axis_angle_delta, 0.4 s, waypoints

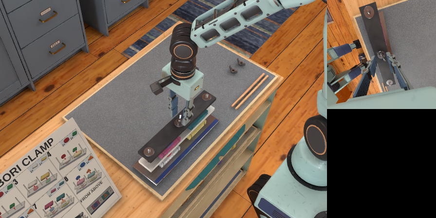R 409 102 171, 0 0 -100, 100 0 0, 34. Base. Camera -1 648 1064, 40 -47 -79, -75 -66 0

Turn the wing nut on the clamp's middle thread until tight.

position: 0.0 0.0 -1.9; rotation: 0.42 0.91 0.01 0.1; gripper: 3.4
base: 0.0 0.0 0.0
